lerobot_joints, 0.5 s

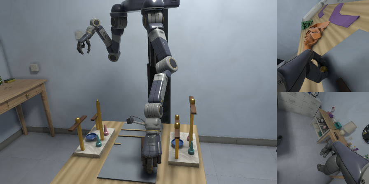R joints 86 31 -46 135 48 -113 -2, 331 -329 394, 0 0 -100, 100 0 0, 30, tips 15 24 125, 24 70 126, 7 69 125, -10 40 66, -21 39 59. L joints 70 40 -57 31 27 -25 16, 430 627 24, 0 0 -100, -68 -74 0, 17, tips 15 -27 124, 24 -55 126, 6 -63 125, -10 -40 66, -21 -39 59. Torso joints 740. Base. Camera 802 1185 605, -49 -80 -34, -84 54 -5
{"right_j1.pos": 85.7, "right_j2.pos": 30.6, "right_j3.pos": -45.5, "right_j4.pos": 135.3, "right_j5.pos": 47.5, "right_j6.pos": -112.8, "right_j7.pos": -1.6, "right_grip.pos": 32, "right_thumb_x.pos": 15.3, "right_thumb_y.pos": 23.9, "right_thumb_z.pos": 124.6, "right_index_x.pos": 23.5, "right_index_y.pos": 69.6, "right_index_z.pos": 125.6, "right_middle_x.pos": 6.5, "right_middle_y.pos": 69.0, "right_middle_z.pos": 125.1, "right_ring_x.pos": -9.6, "right_ring_y.pos": 39.9, "right_ring_z.pos": 66.1, "right_little_x.pos": -21.0, "right_little_y.pos": 39.3, "right_little_z.pos": 59.4, "left_j1.pos": 70.0, "left_j2.pos": 39.6, "left_j3.pos": -57.4, "left_j4.pos": 31.2, "left_j5.pos": 26.5, "left_j6.pos": -24.8, "left_j7.pos": 15.9, "left_grip.pos": 18, "left_thumb_x.pos": 14.6, "left_thumb_y.pos": -26.6, "left_thumb_z.pos": 124.4, "left_index_x.pos": 24.2, "left_index_y.pos": -55.0, "left_index_z.pos": 125.9, "left_middle_x.pos": 6.4, "left_middle_y.pos": -62.5, "left_middle_z.pos": 125.4, "left_ring_x.pos": -9.6, "left_ring_y.pos": -40.2, "left_ring_z.pos": 66.4, "left_little_x.pos": -21.0, "left_little_y.pos": -39.1, "left_little_z.pos": 59.3, "t1.pos": 740.3, "forward.pos": 0.0, "left.pos": 0.0, "turn_left.pos": 0.0}

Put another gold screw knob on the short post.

{"right_j1.pos": 85.8, "right_j2.pos": 30.6, "right_j3.pos": -45.5, "right_j4.pos": 135.3, "right_j5.pos": 47.6, "right_j6.pos": -112.8, "right_j7.pos": -1.7, "right_grip.pos": 32, "right_thumb_x.pos": 15.3, "right_thumb_y.pos": 23.9, "right_thumb_z.pos": 124.6, "right_index_x.pos": 23.5, "right_index_y.pos": 69.7, "right_index_z.pos": 125.6, "right_middle_x.pos": 6.5, "right_middle_y.pos": 68.9, "right_middle_z.pos": 125.1, "right_ring_x.pos": -9.7, "right_ring_y.pos": 39.8, "right_ring_z.pos": 66.1, "right_little_x.pos": -21.6, "right_little_y.pos": 39.3, "right_little_z.pos": 59.5, "left_j1.pos": 72.7, "left_j2.pos": 38.7, "left_j3.pos": -57.5, "left_j4.pos": 36.8, "left_j5.pos": 24.2, "left_j6.pos": -28.7, "left_j7.pos": 16.7, "left_grip.pos": 0, "left_thumb_x.pos": 16.0, "left_thumb_y.pos": -38.0, "left_thumb_z.pos": 121.9, "left_index_x.pos": 22.7, "left_index_y.pos": -51.3, "left_index_z.pos": 124.1, "left_middle_x.pos": 6.5, "left_middle_y.pos": -57.6, "left_middle_z.pos": 123.8, "left_ring_x.pos": -9.5, "left_ring_y.pos": -40.1, "left_ring_z.pos": 60.8, "left_little_x.pos": -20.2, "left_little_y.pos": -39.2, "left_little_z.pos": 55.1, "t1.pos": 740.4, "forward.pos": 0.1, "left.pos": -0.1, "turn_left.pos": 0.0}
